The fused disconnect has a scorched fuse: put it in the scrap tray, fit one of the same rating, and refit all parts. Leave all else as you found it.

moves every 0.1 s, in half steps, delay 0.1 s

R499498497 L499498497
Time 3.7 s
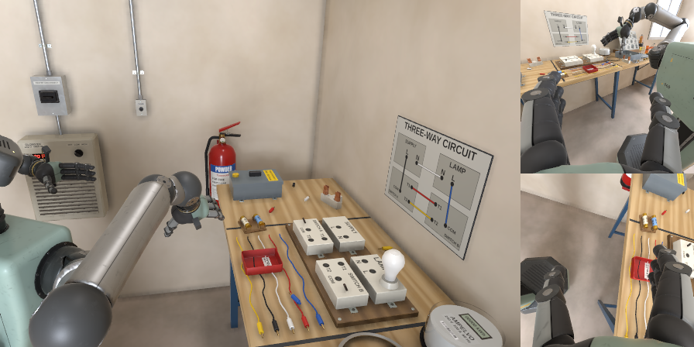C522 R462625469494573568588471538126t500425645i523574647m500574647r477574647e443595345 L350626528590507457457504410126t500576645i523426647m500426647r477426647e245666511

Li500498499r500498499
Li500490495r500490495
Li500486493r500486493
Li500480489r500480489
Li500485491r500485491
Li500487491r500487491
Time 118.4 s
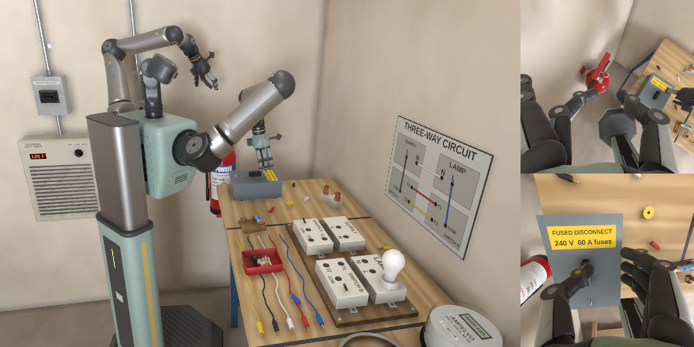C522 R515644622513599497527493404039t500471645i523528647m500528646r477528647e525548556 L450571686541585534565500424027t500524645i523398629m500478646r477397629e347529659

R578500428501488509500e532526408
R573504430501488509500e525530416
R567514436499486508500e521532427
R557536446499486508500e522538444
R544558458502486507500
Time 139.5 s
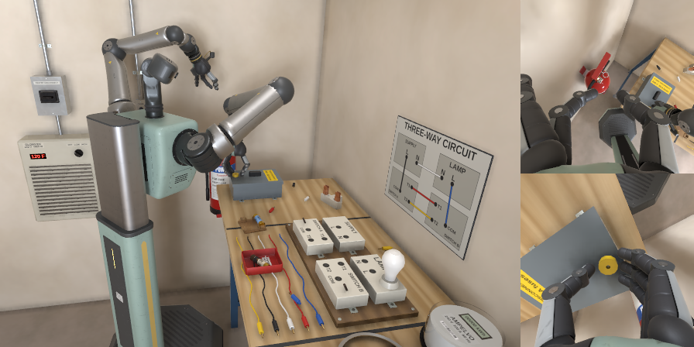C522 R480655630498600500400498504036t500473645i523524646m500526647r477524646e522553574 L450571686541585534565500424027t500524645i523398629m500478646r477397629e347529659

R499498497497382501500
R498500499497382501500e482482504
R498500499497380501500
R498498499500382500500
R499498497499382502500e482480502
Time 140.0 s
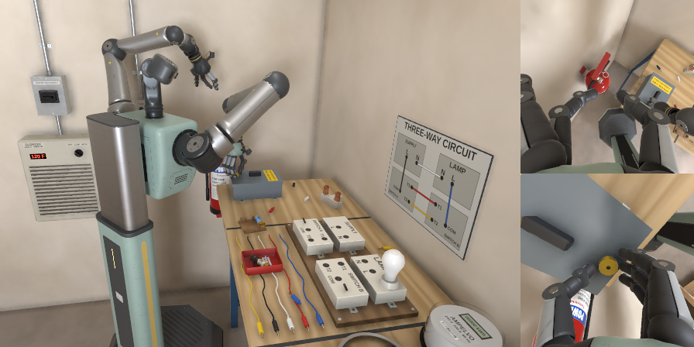C522 R479655630499600498443498418035t500473645i523525646m500526647r477525647e518549575 L450571686541585534565500424027t500524645i523398629m500478646r477397629e347529659

R499500497497382501500
R499498497498382499500
R497498497499380502500e480482502
R497498497499382502500
R499498497499380502500
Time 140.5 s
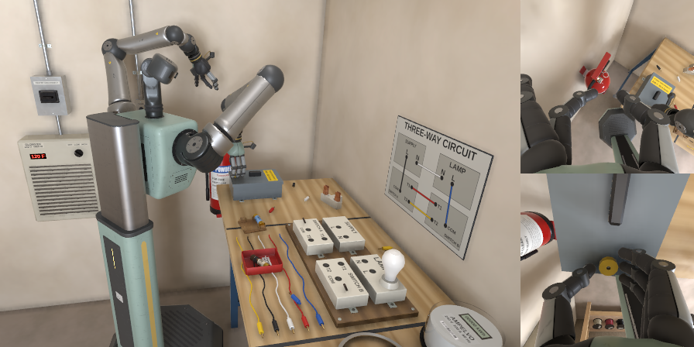C522 R479655630501600498557498418035t500473645i523525646m500526647r477525647e512543575 L450571686541585534565500424027t500524645i523398629m500478646r477397629e347529659

R499498497497382501500e479482499
R499500496498384499500
R499500496500380500500
R499500496499380502500m500500499e484484497
R499502496497380501500t500503500i500498500m500495499r500496500
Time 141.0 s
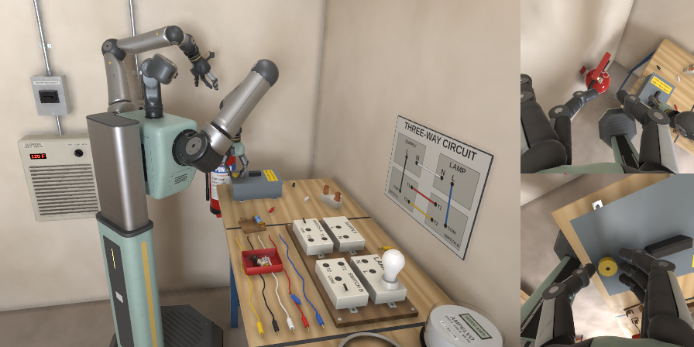C522 R479655630502600500599498514035t500473645i523525646m500526647r477525647e507538574 L450571686541585534565500424027t500524645i523398629m500478646r477397629e347529659

R501502496497382501500t500505500i500496501m500494500r500495500
R501502498499410502500t500505500m500495500r500495500e488492498
R501500498500454500500t500505500i500496500m500495500r500495500
Rt500505498i500497499m500497499r500497499
Rt500516494i500492497m500491497r500492497
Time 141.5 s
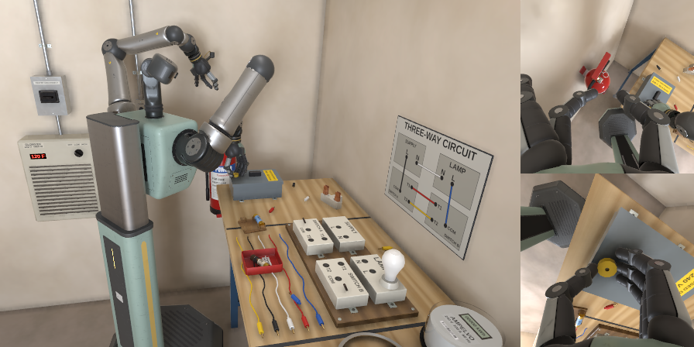C522 R479656630502600501570498571025t500478645i523520647m500521647r477519647e504536574 L450571686541585534565500424027t500524645i523398629m500478646r477397629e347529659

Rt500524489i500488496m500486495r500488496
Rt500522490r500490496
R501498498500508500500t500519492m500485495r500494498
R502498501502550501500t500516494i500499500m500485496r500499500
R501496503502594501500t500513496i500502501m500487497r500502502
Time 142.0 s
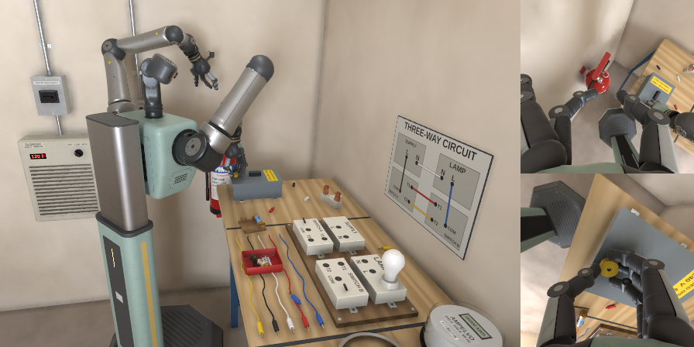C522 R478656629502600501580498560022t500482644i523509643m500522647r477508642e505537574 L450571686541585534565500424027t500524645i523398629m500478646r477397629e347529659

R503496503503616499500t500511496i500503501m500488497r500503502
R504498501503622499500t500509497i500503501m500489497r500503501e514516507
R502498501503622499500t500507497i500504501m500491497r500504501
R502498501503620499500t500505498i500504502m500492498r500504501
R502498501503622499500t500505498m500493498e518520504
